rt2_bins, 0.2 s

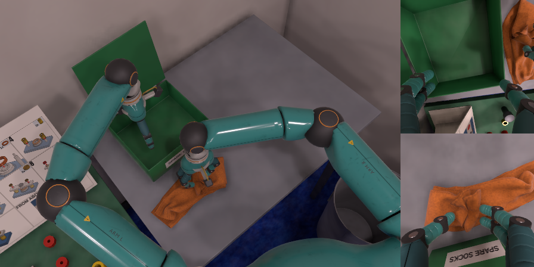R 428 183 54, 1 2 -100, -29 96 2, 40, tips 0 -29 145, 12 28 146, -12 28 147. L 565 318 152, 0 0 -100, -96 -30 0, 110, tips 0 64 146, 12 -63 147, -12 -63 147. Base. Camera 4 190 1042, 49 -3 -87, -17 -98 -6

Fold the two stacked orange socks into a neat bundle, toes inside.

0 120 141 145 128 128 142 174 128 128 128 128 128 128 128 128 128 128 128 128 128 128 128 33 128 128 128 128 128 128 128 128 128 128 128 128
